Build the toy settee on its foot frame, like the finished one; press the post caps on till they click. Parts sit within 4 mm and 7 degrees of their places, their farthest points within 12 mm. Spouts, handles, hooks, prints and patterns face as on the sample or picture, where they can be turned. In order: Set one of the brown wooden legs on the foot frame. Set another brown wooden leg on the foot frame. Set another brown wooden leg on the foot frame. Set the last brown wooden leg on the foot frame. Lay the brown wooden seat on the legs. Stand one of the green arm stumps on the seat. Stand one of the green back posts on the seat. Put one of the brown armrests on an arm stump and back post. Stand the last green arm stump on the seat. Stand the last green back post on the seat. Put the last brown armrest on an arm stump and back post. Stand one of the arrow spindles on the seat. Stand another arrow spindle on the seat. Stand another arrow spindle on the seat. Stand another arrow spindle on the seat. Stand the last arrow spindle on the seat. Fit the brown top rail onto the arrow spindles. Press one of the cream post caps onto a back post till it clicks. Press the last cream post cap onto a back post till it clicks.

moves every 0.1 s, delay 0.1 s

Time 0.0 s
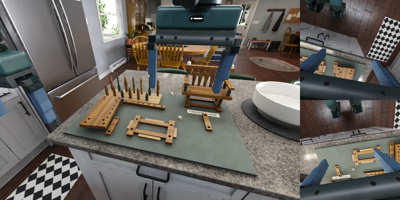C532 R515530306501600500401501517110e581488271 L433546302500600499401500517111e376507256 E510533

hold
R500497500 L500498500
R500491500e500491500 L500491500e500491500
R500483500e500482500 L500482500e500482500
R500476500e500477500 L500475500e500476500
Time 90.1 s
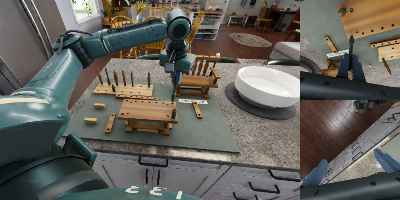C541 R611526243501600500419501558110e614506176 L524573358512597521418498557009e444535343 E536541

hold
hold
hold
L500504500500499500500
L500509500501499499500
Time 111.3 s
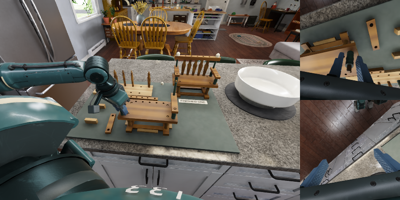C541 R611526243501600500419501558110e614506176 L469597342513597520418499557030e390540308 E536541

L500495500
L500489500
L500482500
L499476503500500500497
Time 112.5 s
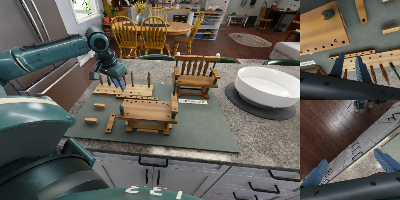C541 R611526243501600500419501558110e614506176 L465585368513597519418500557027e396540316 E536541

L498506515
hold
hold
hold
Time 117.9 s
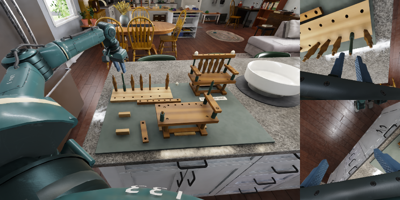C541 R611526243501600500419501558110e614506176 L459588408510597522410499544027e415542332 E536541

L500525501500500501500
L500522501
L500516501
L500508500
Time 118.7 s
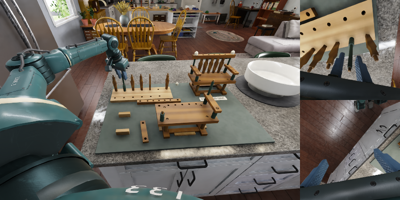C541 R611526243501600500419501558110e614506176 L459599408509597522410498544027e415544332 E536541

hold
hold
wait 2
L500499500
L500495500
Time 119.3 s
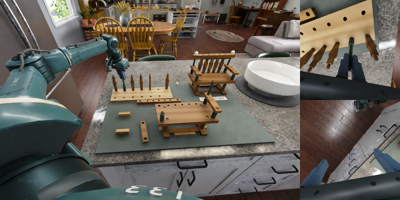C541 R611526243501600500419501558110e614506176 L459599408509597522410498544009e415544332 E536541

L500489499
L502481498
L504475495e498490500
L511472487
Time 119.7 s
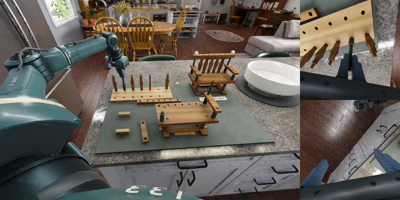C541 R611526243501600500419501558110e614506176 L460595408509597522410498544009e415543332 E536541

L518472479
L524472473
L528471470
L530474467
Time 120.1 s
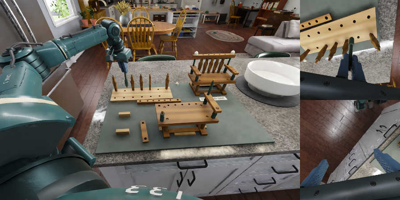C541 R611526243501600500419501558110e614506176 L466583401509597522410498543009e413540331 E536541

L532478465
L534486463
L535493462
L536498461
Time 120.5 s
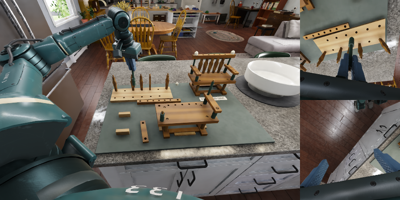C541 R611526243501600500419501558110e614506176 L478574389509597523410498543009e415538332 E536541

L536500461499500499500e513497507
L536501460e516494508
L535500461
L534500462500500500500
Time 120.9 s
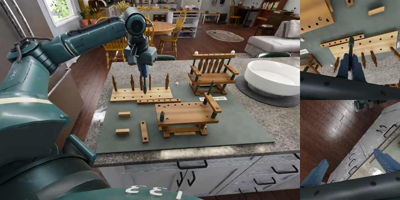C541 R611526243501600500419501558110e614506176 L494573371509597523410499543009e420537335 E536541

L531500466
L524501474
L515500484
L507500493
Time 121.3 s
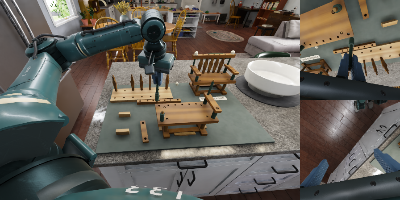C541 R611526243501600500419501558110e614506176 L507573357509597523410498543009e429536339 E536541

L502500498
hold
hold
L500505500
L500509501
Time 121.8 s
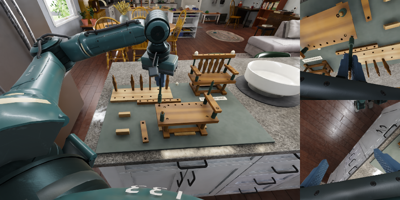C541 R611526243501600500419501558110e614506176 L509573355509597523410499543009e430536340 E536541

L500511501
L500510501
L500511500
L500513501
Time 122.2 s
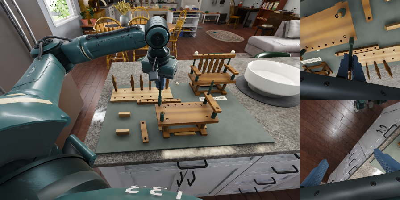C541 R611526243501600500419501558110e614506176 L509576355509597523410499543009e430538340 E536541

L500515501499500500500
L501514501
L501514501
L500513501
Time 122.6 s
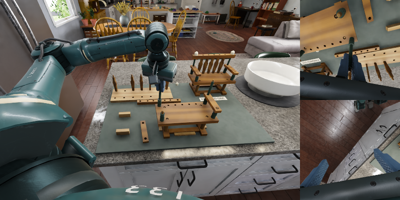C541 R611526243501600500419501558110e614506176 L509580356510597523410499543009e430539340 E536541

L500509500
L499504499
L500503499499500501500
hold
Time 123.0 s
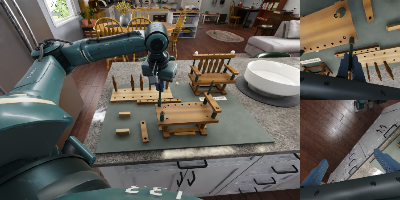C541 R611526243501600500419501558110e614506176 L509580356510597523410499543009e430539340 E536541

hold
hold
L499502499
L499501499499500500515
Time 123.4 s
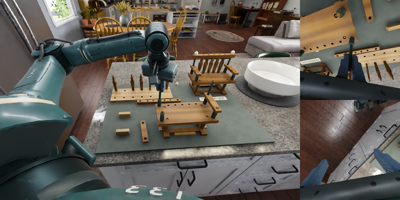C541 R611526243501600500419501558110e614506176 L509579355510597524410498543009e430539340 E536541

hold
hold
hold
L500499500
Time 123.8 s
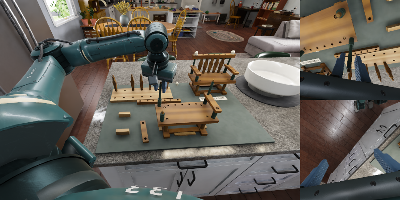C541 R611526243501600500419501558110e614506176 L509580355510597523410499543024e429539339 E536541

L500495500
L500488499
L500480498
L498475498501498501500
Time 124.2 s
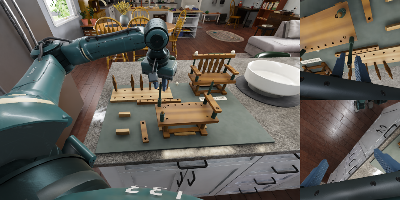C541 R611526243501600500419501558110e614506176 L509577355510597523410499543024e430539340 E536541

L495479495503494503500e506487501
L492488492506490505518
L489495489508486506500
L488498488509485506500e508489501
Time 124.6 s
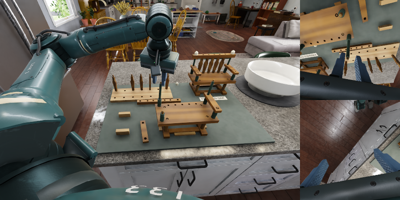C541 R611526243501600500419501558110e614506176 L506569352502596529406492533029e432534340 E536541

L487499486511484505500e506483500
L486499484512485504500e505480499
L485499482513485501500e504477497
L485502482513486499500e503478496
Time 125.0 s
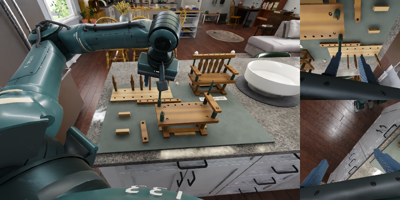C541 R611526243501600500419501558110e614506176 L501568346488589544402482510042e434528340 E536541

L488511484511489498500e503482497
L491524487509492497500e504488498
L493538489506494496500e505494500
L493549490505495495500e508507504
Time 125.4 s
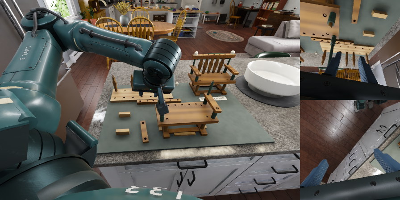C541 R611526243501600500419501558110e614505176 L496575340484582556401486493042e436521339 E536541

L494555491504496495500e513519507
L494556491504497495500
L494555491504497495500
L495550491504497495500
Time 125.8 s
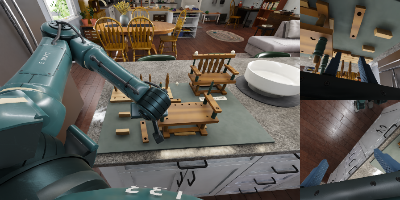C541 R611526243501600500419501558110e614506176 L494594337486579560401492487042e440527341 E536541

L496538493503497496500
L498524495502498498500
L499512498501499499500
hold
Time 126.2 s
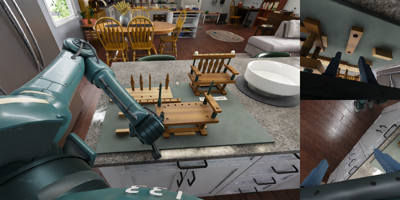C541 R611526243501600500419501558110e614506176 L492611333488577563401499483042e445538343 E536541

hold
hold
L500504500
L500509500
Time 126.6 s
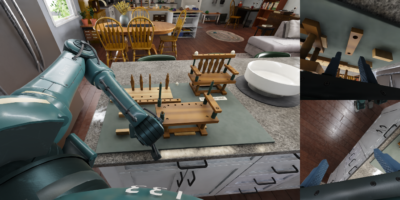C541 R611526243501600500419501558110e614506176 L492612333488577563401499483042e446539343 E536541

L500517500
L500521501
L500519500
L500513500
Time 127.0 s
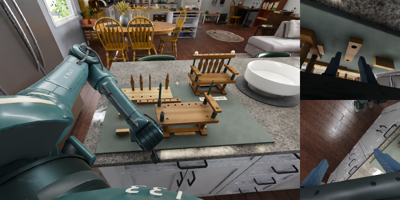C541 R611526243501600500419501558110e614506176 L492619333488577563401499483042e447543344 E536541

L500507500
hold
hold
L500500500500500500460
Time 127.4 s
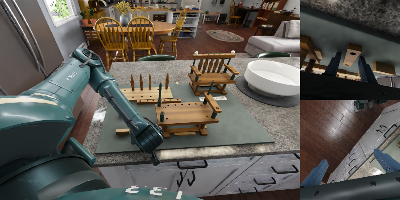C541 R611526243501600500419501558110e614506176 L492621333488577563401499483042e448545344 E536541

hold
hold
hold
hold
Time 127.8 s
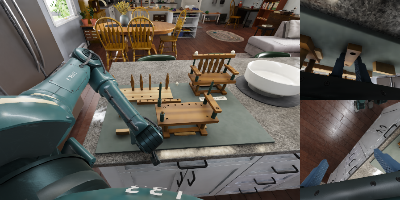C541 R611526243501600500419501558110e614506176 L492621333488577563401499483024e448545344 E536541

hold
L500498500
L500492500
L501485500
L501479500e497487500
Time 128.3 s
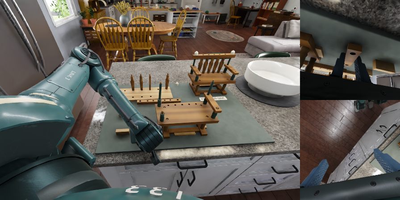C541 R611526243501600500419501558110e614506176 L492619333489577563401499483024e447545343 E536541

L501474501e496483500
L503469501e493480500
L504465501500501500500e494480498
L504463502e493480497
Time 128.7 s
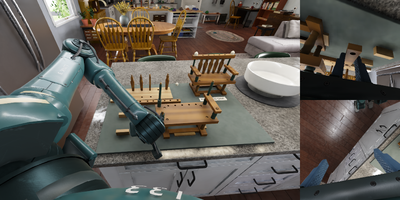C541 R611526243501600500419501558110e614505176 L493608334489577563401499484024e445538343 E536541

L504462503e492479497
L504463502e493480497
L505462502e493480497
L505461502500501500500e494476494
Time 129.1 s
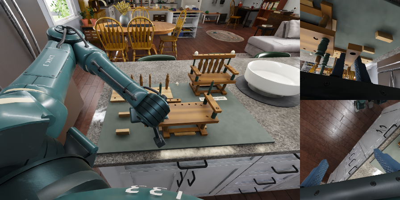C541 R611526243501600500419501558110e614506176 L495592335489577563401499484024e442530342 E536541

L504462502e493468492
L504462502e495462489
L504463502e495466488
L506465503500501500500e495476490
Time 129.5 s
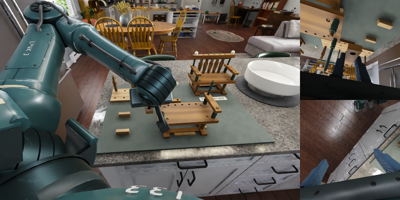C541 R611526243501600500419501558110e614506176 L496576336490577563401499485024e439517339 E536541

L509469504e497479491
L517479509500503500500e507480492
L526489512500504500500e515486496
L528496513501504500500
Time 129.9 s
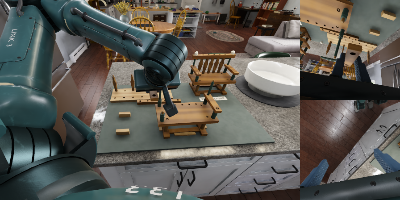C541 R611526243501600500419501558110e614506176 L502566339491577563401499488024e439508335 E536541

L523499511501503500500
L513500506
L505500502500501500500
hold
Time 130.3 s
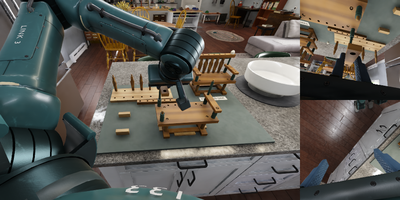C541 R611526243501600500419501558110e614506176 L510565342493577564400499491024e445506335 E536541

hold
L499503500
L499505500
L499508500
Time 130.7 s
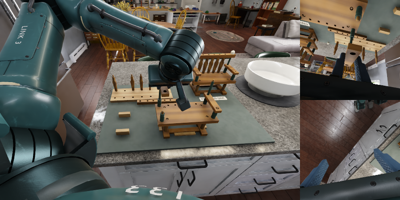C541 R611526243501600500419501558110e614506176 L510565342494577564400499492024e445506335 E536541

L500509500499501500500
L500508500
L500506500
L500505500
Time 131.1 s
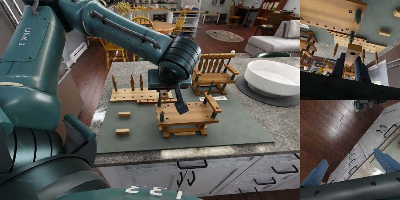C541 R611526243501600500419501558110e614506176 L510569342494577563400498493024e445508336 E536541

L500504500
hold
hold
hold
L500505500
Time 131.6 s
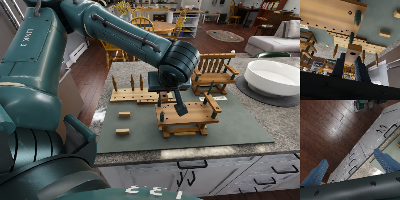C541 R611526243501600500419501558110e614506176 L510570342494577563400499493024e446508337 E536541

L500511500
L500521500
L500528500501499500500e511509505
L500529500
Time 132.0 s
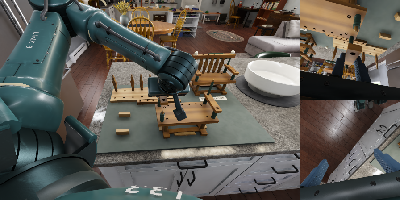C541 R611526243501600500419501558110e614506176 L509576342494577563400498492024e447510338 E536541

L501526499
L500520500
L500515501499500500500
L500513501
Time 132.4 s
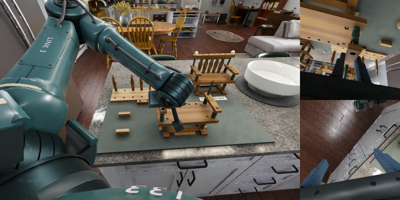C541 R611526243501600500419501558110e614506176 L509586342494577564400498492024e451515340 E536541

L500513501499500500500
L500511501
L500508501
L500504500
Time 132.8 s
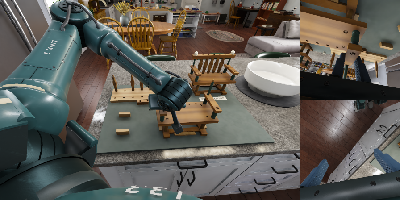C541 R611526243501600500419501558110e614506176 L510589343494577564400499492024e452517341 E536541

L500501499
L500501499500500501500
hold
hold
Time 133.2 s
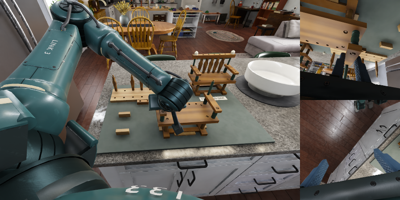C541 R611526243501600500419501558110e614506176 L510589342493576564400498492024e452517340 E536541

hold
L500501500499500500514
hold
hold
hold
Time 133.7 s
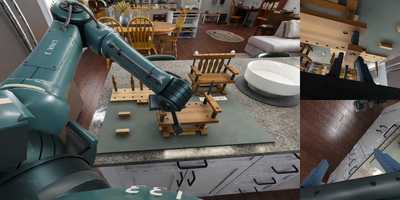C541 R611526243501600500419501558110e614506176 L510589342493577564400498491036e453517340 E536541

L500498500
L500492500e497493498
L500485501e495489496
L500477503500502500500e489487495
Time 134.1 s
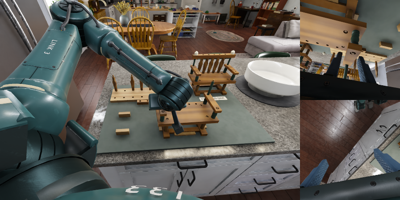C541 R611526243501600500419501558110e614506176 L510588342493577564400498491038e452516340 E536541

L501470508499503500493
L503464516498505500500
L506462524498508501500
L507465532497511501500
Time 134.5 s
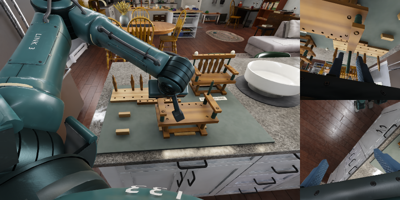C541 R611526243501600500419501558110e614506176 L510576346496578563400498496031e446511338 E536541

L508472539496513501500e478499494
L510484546496515502500
L511494551496517502500
L511500553495518502500
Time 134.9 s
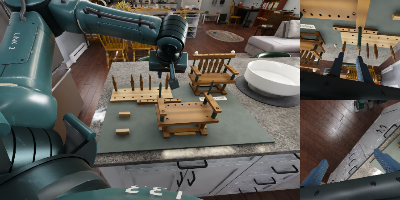C541 R611526243501600500419501558110e614506176 L514565361505581558401496513031e437511336 E536541

L511501554495518502500
L512501554495519502500e508507505
L512502553495519502500e515506506
L511505552495518502500e520509507
